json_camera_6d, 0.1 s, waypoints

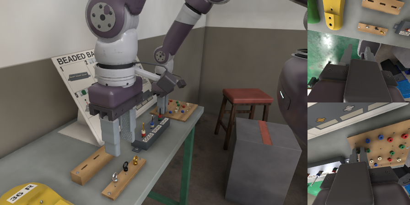R 35 29 848, -1 92 40, 54 -33 77, 11. L -65 75 401, -2 91 40, 46 -35 82, 40. Base. Camera 389, 1 -92 -40
{"right": {"position": [0.035, 0.029, 0.848], "rotation": [-0.841, -0.226, 0.491, 0.540, -0.331, 0.773], "gripper": 0.011}, "left": {"position": [-0.065, 0.075, 0.401], "rotation": [-0.889, -0.200, 0.412, 0.458, -0.351, 0.817], "gripper": 0.040}, "base": [0.000, 0.000, 0.000]}

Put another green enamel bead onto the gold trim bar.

{"right": {"position": [0.035, 0.021, 0.844], "rotation": [-0.841, -0.227, 0.490, 0.540, -0.331, 0.774], "gripper": 0.000}, "left": {"position": [-0.065, 0.075, 0.401], "rotation": [-0.885, -0.205, 0.417, 0.464, -0.349, 0.814], "gripper": 0.040}, "base": [0.000, 0.001, 0.000]}
